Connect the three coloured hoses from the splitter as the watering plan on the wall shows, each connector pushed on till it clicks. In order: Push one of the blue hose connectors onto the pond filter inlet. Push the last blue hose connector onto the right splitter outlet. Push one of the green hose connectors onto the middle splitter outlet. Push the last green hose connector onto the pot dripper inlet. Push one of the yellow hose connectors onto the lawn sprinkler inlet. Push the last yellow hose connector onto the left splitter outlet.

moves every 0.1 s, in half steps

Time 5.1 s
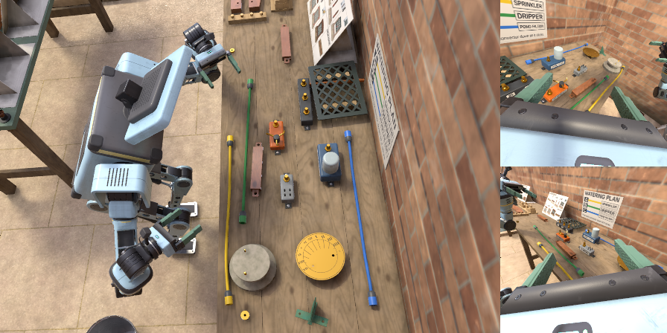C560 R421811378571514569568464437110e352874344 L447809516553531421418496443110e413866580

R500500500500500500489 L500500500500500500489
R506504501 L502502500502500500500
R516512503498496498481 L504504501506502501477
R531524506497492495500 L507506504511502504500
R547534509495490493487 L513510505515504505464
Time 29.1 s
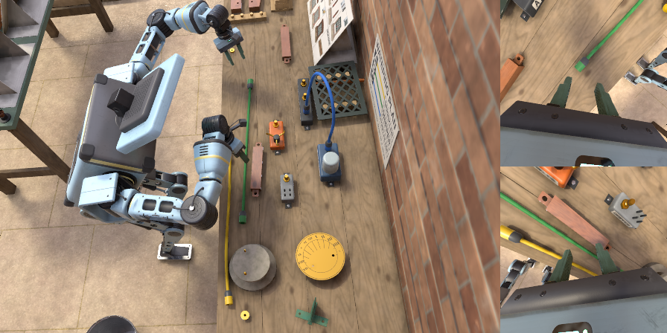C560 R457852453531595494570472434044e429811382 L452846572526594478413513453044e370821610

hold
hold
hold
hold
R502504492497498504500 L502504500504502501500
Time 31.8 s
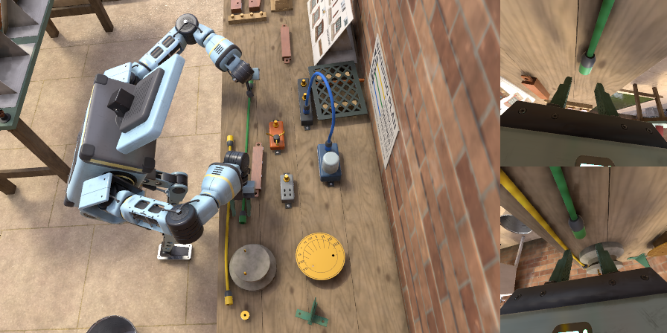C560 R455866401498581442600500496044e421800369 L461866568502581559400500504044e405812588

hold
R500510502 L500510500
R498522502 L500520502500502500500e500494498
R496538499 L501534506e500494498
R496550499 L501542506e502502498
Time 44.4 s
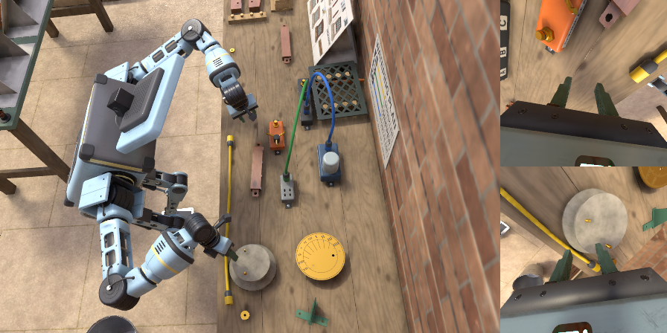C560 R446856358530594486585467458044e368820323 L461862509513597522408520466044e417798563

R480512427476478518500 L453506470527518518500
R486516430476478518500 L453508470527518520500
R491518435478478518500 L453508470527516518500e515490434
R496522438478478518500 L455510471525516517500
R500526441478478518500 L455510471525518517500
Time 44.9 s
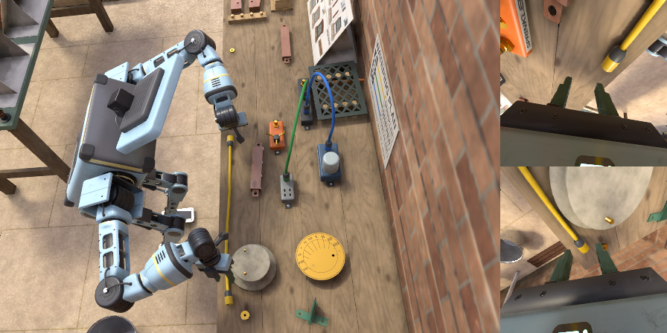C560 R443861339519594471596476484044e365823322 L448864500503589545402510486044e422796546

R504526452480478516500 L460510474524516515500
R506522460483482513500 L466508477520512512500
R506518473488486510500 L475508485515508509500e502498460
R504512482493492507500 L484506491509506506500e498490471
R502504492495496503500 L493502495
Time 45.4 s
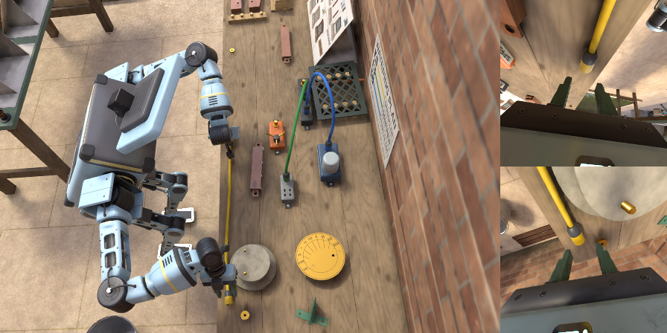C560 R444866329513591461599486502044e366824322 L440867495499581559400501497044e424796533

L498500500502500502500
hold
L500500500
R500502500 L500500498
R498510498500496498500 L500508498
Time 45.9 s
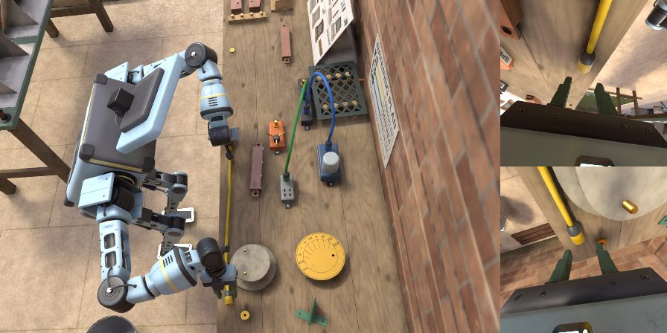C560 R444866329514591460599486503044e366824322 L440866494498581559400500497044e424796532

R497522495500492500500 L502518498498502500500
R497538493500488500500 L503532496
R497550493500486500500 L503542496
R497552495500490500500 L501544496
R496544497 L500540498
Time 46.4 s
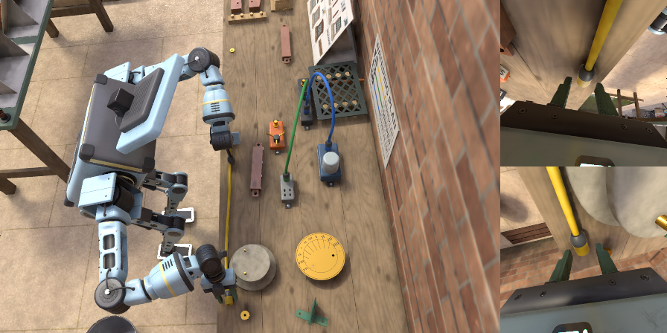C560 R443877327517590461598486512044e362826321 L441875494499581559400500498044e426801531

R498530500 L500530500
R500518500 L500518500
hold
hold
R502512500502498500490 L500506498500502502490
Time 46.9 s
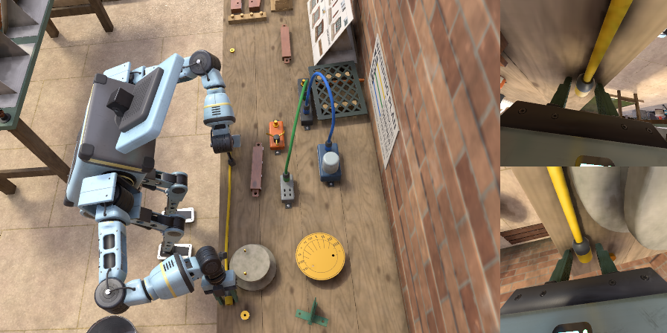C560 R443880327517590461598486512043e362826321 L441879494500581559400501498044e427803530

hold
L500506498500500502500
hold
R508510502501500496464 L498506500500500502465
hold
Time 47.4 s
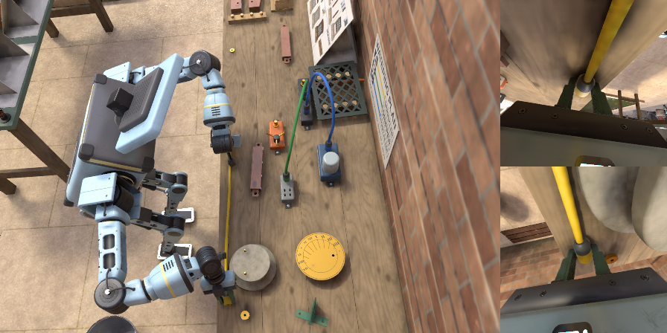C560 R442880327516590461598488513026e362827321 L441879493500581559400501499026e427804530

hold
hold
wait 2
R506502501 L500500502
R503494505502500498500 L503492505498500500500
R495484513506504499500 L512480513495504495500
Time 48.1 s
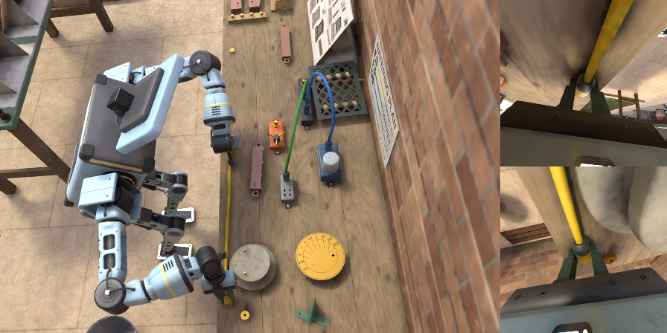C560 R443880328517591461598487513025e362827321 L441878494500581559400501499026e427803531

R481474525510508502500 L520470520490506490500
R472474539516512501500 L533468531482508486500
R469476553522514500500 L545468542477510483500e478466581
R473480564524516501500 L553470549473510480500
R476482571527516499500 L557472552471508480500
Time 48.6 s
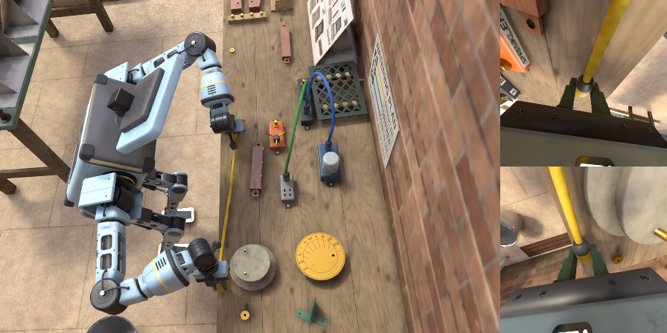C560 R436874339513596475599486499025e359826321 L451870503516589543401515505026e422795549

R485484575527516497500 L561474553471508480500
R491484578527516495500 L565474552469506480500
R498482583527514495500 L569474553467504479500
R505482587526514493500 L571474555469502480500
R511484588526514491500 L572476557469500482500e456520577
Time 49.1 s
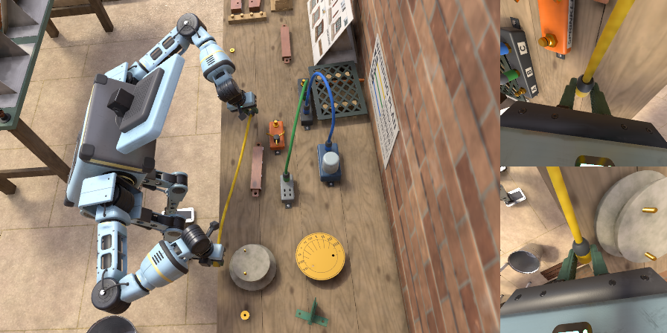C560 R434869361515599497597484481025e361825321 L468863518535592516406535503026e411798575

R516484591527514489500 L574476558467498483500e460526565
R520482592527516489500e527482506 L574476558467496483500e462526556
R526484593525516487500 L574478558467494483500e471530545
R532484594526516485500 L574480556466492485500
R534486597526516485500 L574482556468490487500
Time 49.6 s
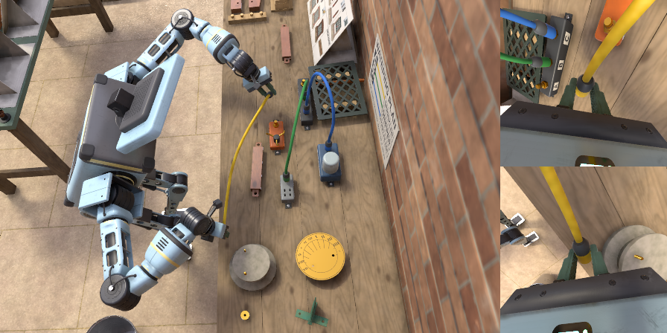C560 R440864386527595517591481463025e370821323 L488857534549587490413548486026e402806589

R538486597524516484500 L571482551470488488500
R542486598524516484500 L568484546470486488500
R545488601522518484500e569476530 L564488539469486490500
R547490601522518484500e572472537 L556490534471486492500
R547490601520518484500e577482542 L552492527473486494500
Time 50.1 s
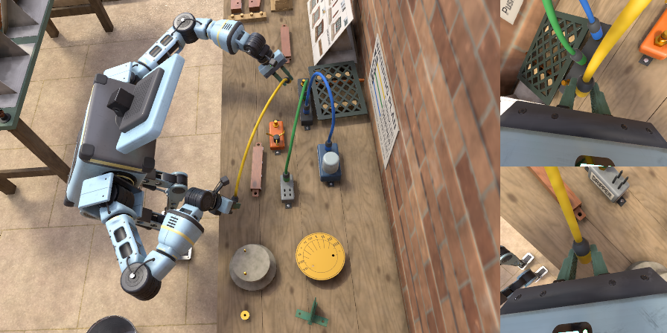C560 R451861414543585530580479444025e388815331 L506853547559576473421548462026e402813591

R547490599520518484500e580488551 L547494522474486497500
R549492600520518484500 L543492519476486497500
R550494598518518483500 L539498518478486498500
R551494600518518483500 L538496514478486498500
R552496598517520485500e578510581 L535500511478486500500
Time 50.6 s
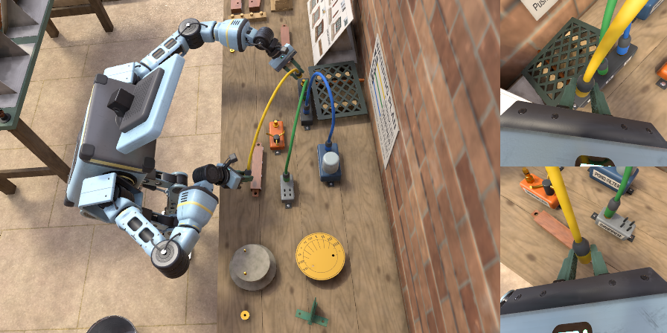C560 R463859441560572534567479428025e410814348 L518851552565568465428539443026e407818587

R552496596517522485500 L531500508477484502500
R550496596518522483500 L525502507479484504500
R550496596518522483500e558520595 L523500507479486502500
R551498594517522485500e551520602 L520504502481486504500
R550500596517524485500e544524607 L518506502480486506500
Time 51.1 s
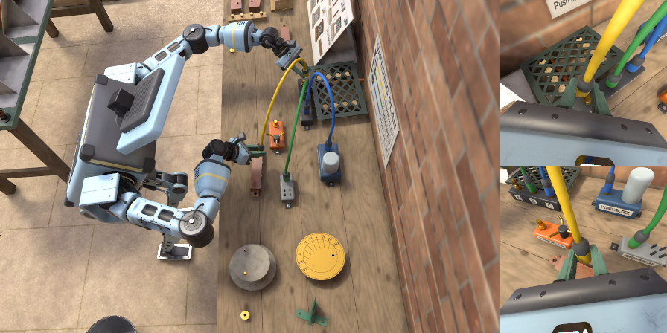C560 R477858467575558532548485414025e427818374 L525852554568562461436524427026e410822583

R551502594517524485500 L515506499480486506500
R551502594517524487500 L509510496480486506500
R549502589517526487500 L507508495482486507500
R545502582515524487500e508526612 L505508493484486507500
R537502571515520489500e501518598 L502510492486490507500
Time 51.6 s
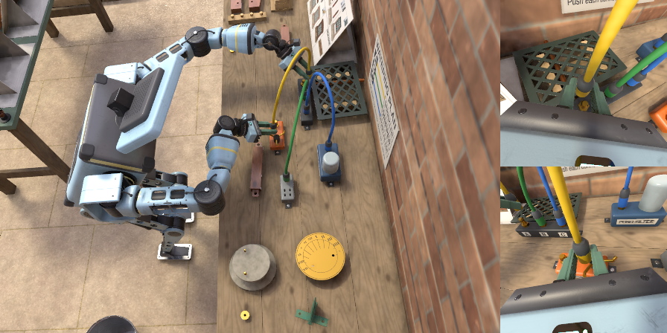C560 R489859492587545521526496404025e433826405 L528854553570559459446506416026e412824581

R529502551510516492500e496504573 L499508494491494504500
R518502530505510495500e496488552 L500504498495496503500
R510498512e498490522 L500500498498496502500
R504500503502502500500e499500504
R502500498e500498502 L500498500500500500500
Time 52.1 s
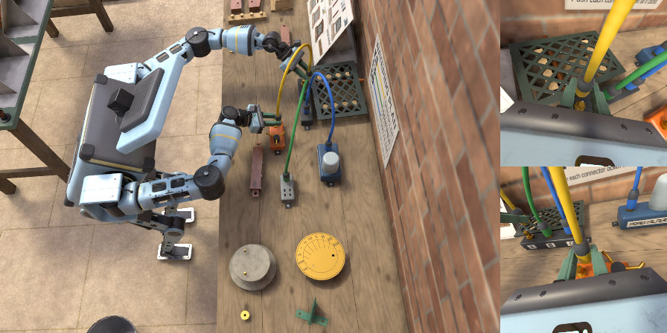C560 R494859500590541517518500402025e432826416 L528855552570559459449500414026e412824581

hold
hold
hold
hold
R498500510 L497500505
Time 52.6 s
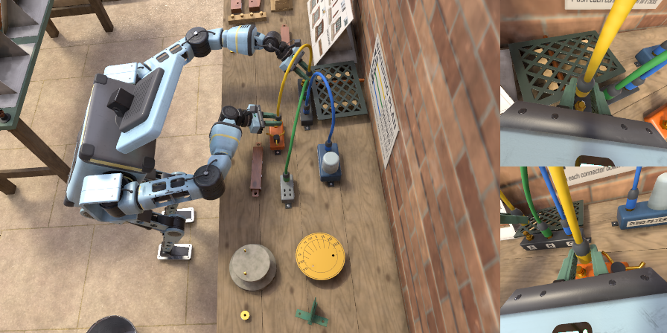C560 R494859500590541516518501402025e432826416 L528855552570559459449500414026e412824581

R496500518e496488518 L494500509
R497500514 L496500509
hold
hold
hold
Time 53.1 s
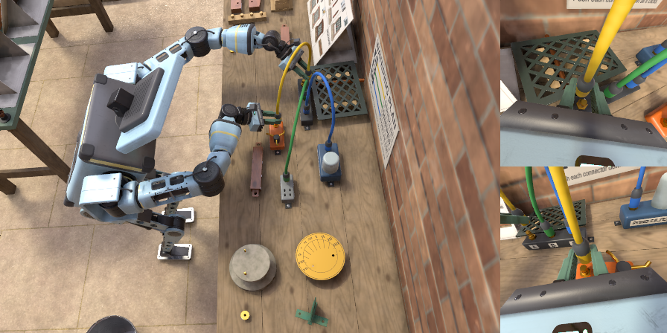C560 R493859502590541516518501402025e432824419 L527855554570559459449500414026e412824582

hold
hold
R498500502 L494500499
R493500505 L490502500
R488502508 L485506501
R488506508 L482510500
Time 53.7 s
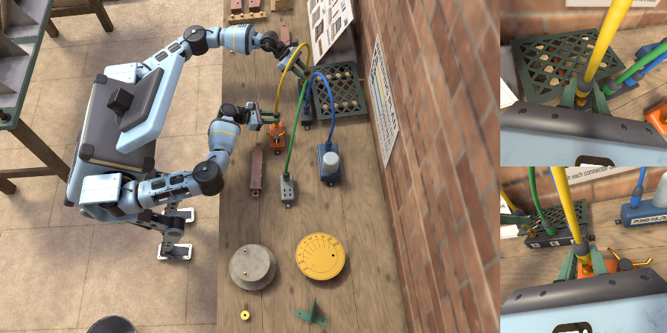C560 R492860504590541517518500402025e432824420 L525856553570559459449500414026e410824584

R489512506 L484514501
R491516504 L487518502
R495520503e499504504 L492522500
R498522502e499496506 L496522499
R500520500e499494506 L500520500
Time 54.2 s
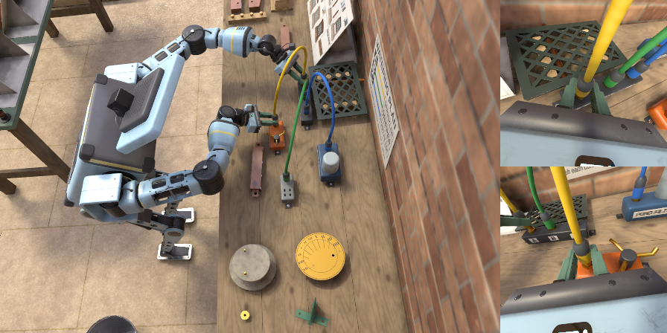C560 R490865504590541516518500402025e431825421 L522861554570559459449500414026e407826587

R500518500e499494506 L500516500
R500514502 L500516500
R500512502 L500516500
L500514500
R500508502
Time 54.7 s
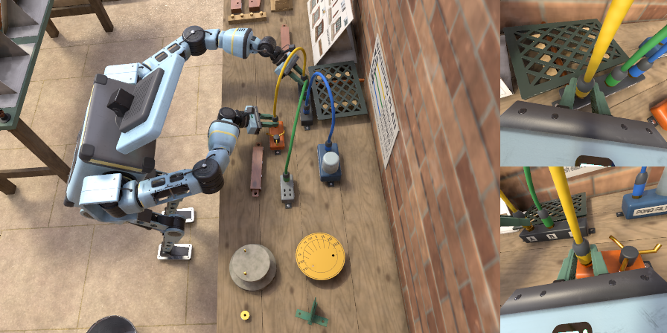C560 R490867504590540516518500402025e431825422 L522863554570558459449500414026e407827587

hold
hold
hold
R500510502 L500512500
R500516502 L500518500
